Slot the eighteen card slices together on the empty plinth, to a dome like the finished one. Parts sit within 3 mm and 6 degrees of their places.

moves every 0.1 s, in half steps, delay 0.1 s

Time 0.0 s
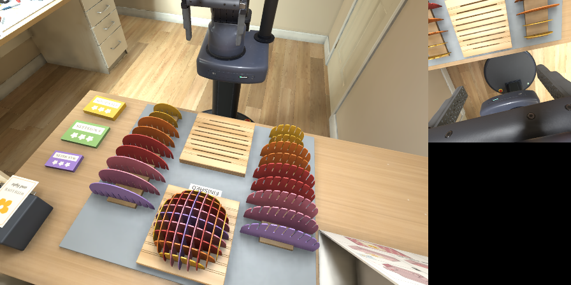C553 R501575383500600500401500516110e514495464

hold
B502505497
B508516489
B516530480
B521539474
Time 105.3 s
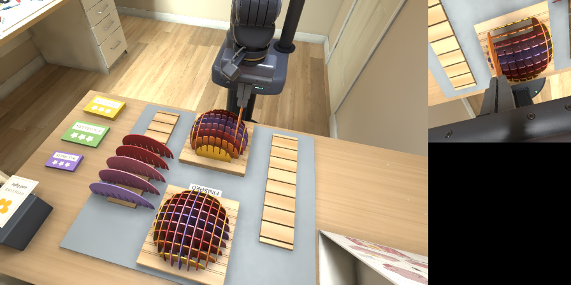C553 R519600354500600500403500524001e528498427

R500514502
R500518502
R500520500
R500528500
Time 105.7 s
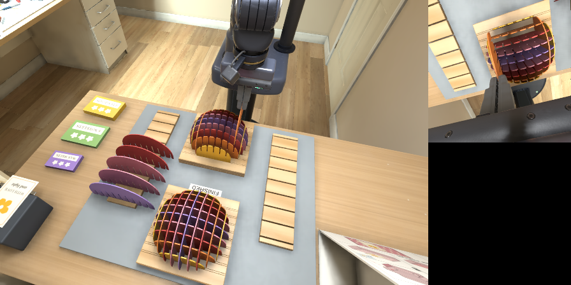C553 R520604354500600500403500524001e528499425

R498534502
R498538502
R500538500
R500538502
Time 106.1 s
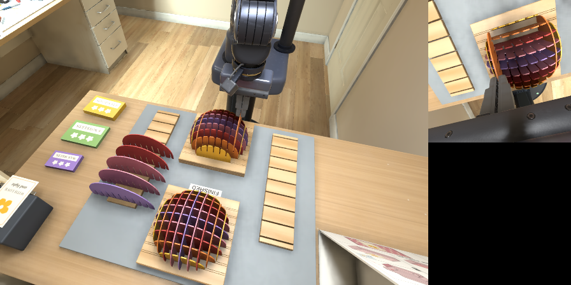C553 R520613354500600500403500524001e527501420

R500536502
R498526502
R498516502
hold
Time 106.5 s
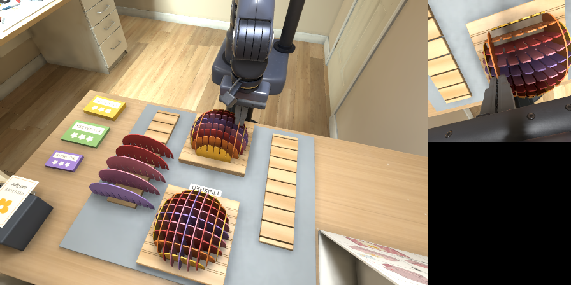C553 R520619355500600500403500524001e527502416

hold
R500498500
hold
hold
R500500502500500500510
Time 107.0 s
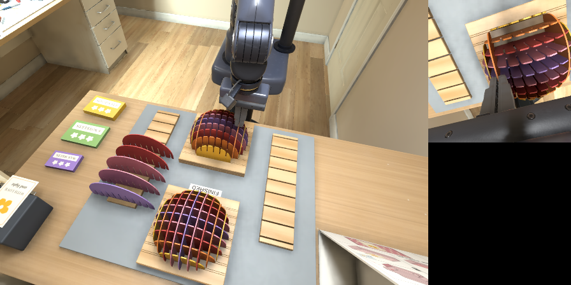C553 R520619354500600500403500524001e527502416

R500500502500500500507
hold
R498498502
R498494502
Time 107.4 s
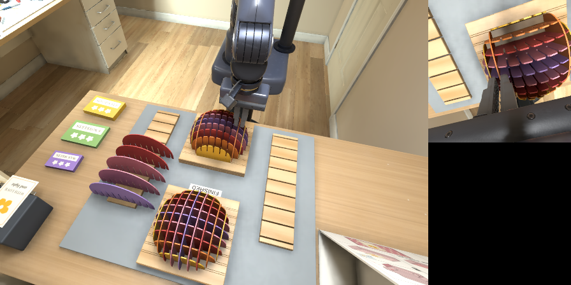C553 R520619354500600500403500524006e527502416

R496480502500504500500
R488464500500510500518
R460458497500528500500
R434460493500548500500
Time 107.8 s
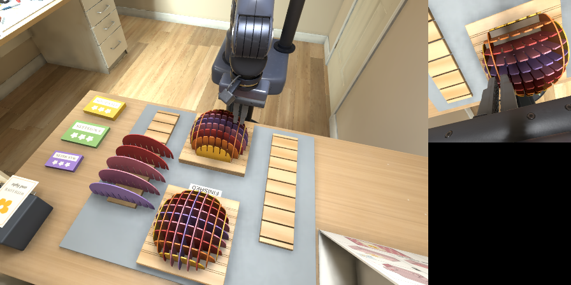C553 R516613354500600500406500534016e526501420

R414470492500560500500
R404480492500564500500
R400490492500566500500
R398496490500566500500
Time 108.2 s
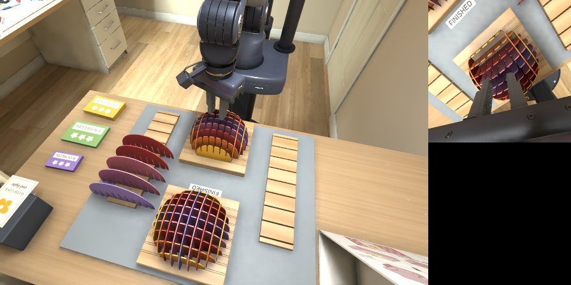C553 R496608352501600500433500574024e519502419

R398500490500564500500
R400506490500564502500
R402512492500564502500
R400518492500566500500
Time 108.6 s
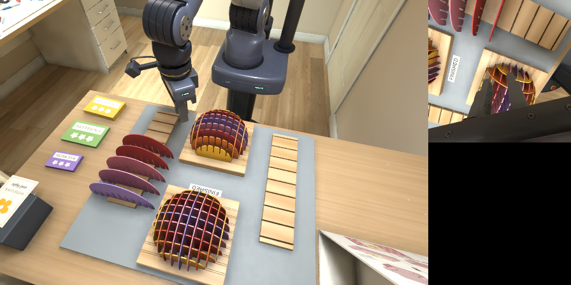C553 R476609350500600500471500596024e509507413

R408526492500562500500
R416532492500558502500
R440538495500542502500
R464538497498528502500
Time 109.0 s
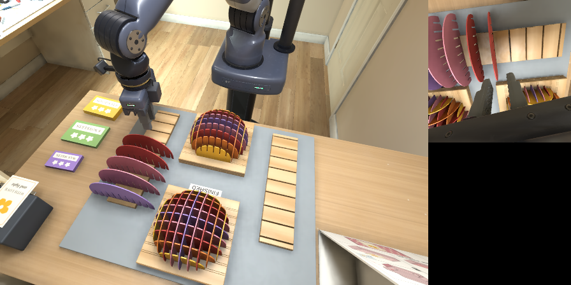C553 R456615348500600500516500599024e498514407

R484522498498514502500
R496506500
hold
hold
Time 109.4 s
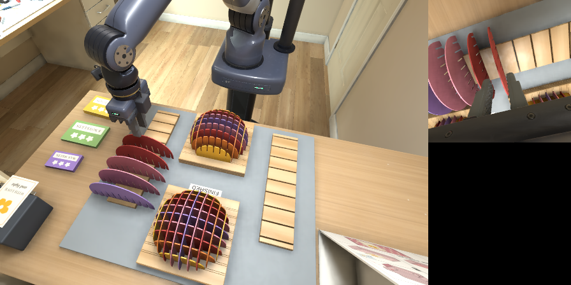C553 R453620348500600499525501597024e496515406

hold
hold
R502514502
R500528502
R500528502
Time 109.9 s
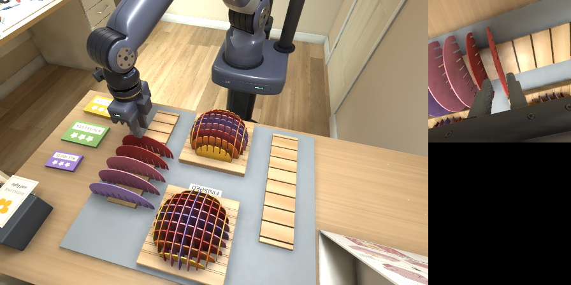C553 R453623348500600500525501597024e496517405

R500516502500500500492
R500510502
R500506500500500500482
hold
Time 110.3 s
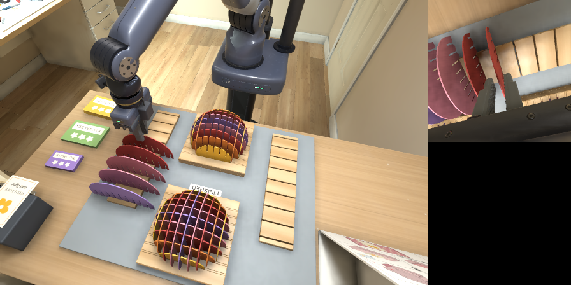C553 R453626348500600500525500597007e495518404

hold
hold
R500494502
R502476502
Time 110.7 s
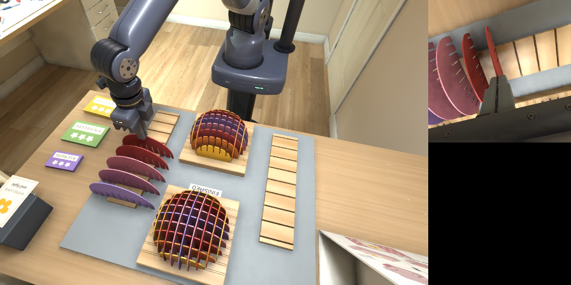C553 R453626348500600500525500597001e495518404

R504452504500494500500
R514434506500470500500
R524426507500446500500
R540430513500436500500
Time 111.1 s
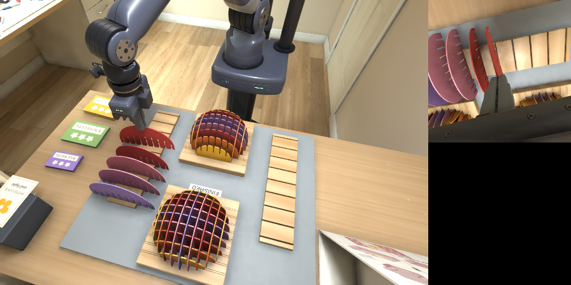C553 R456613349500600500503500600001e500512409

R552440517500436500500
R560448519500434500500
R566454519500434500500
R570460521500434500500
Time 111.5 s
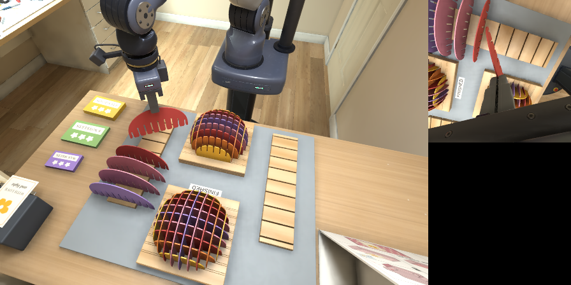C553 R469601352500600500455500589001e509505417

R572464520500434500500
R572472520502436500500
R574476520502434500500
R574484520500436500500
